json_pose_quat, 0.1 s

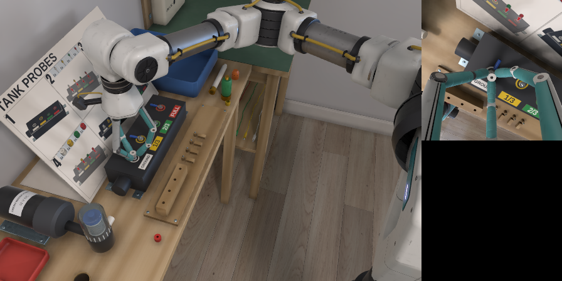R 614 -34 81, 1 0 -100, 16 -99 0, 12, tips 0 -12 199, 10 6 200, -11 6 200. Base. Camera 204 397 741, 29 -61 -73, -90 -44 1
{"arm": {"position": [0.614, -0.034, 0.081], "rotation": [0.000, -0.997, -0.082, -0.003], "gripper": 0.012, "thumb": [0.000, -0.012, 0.199], "index": [0.010, 0.006, 0.200], "middle": [-0.011, 0.006, 0.200]}, "base": [0.000, 0.000, 0.000]}

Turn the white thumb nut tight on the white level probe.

{"arm": {"position": [0.614, -0.035, 0.081], "rotation": [0.002, -0.918, -0.398, -0.002], "gripper": 0.013, "index": [0.012, 0.006, 0.200], "middle": [-0.012, 0.007, 0.200]}}
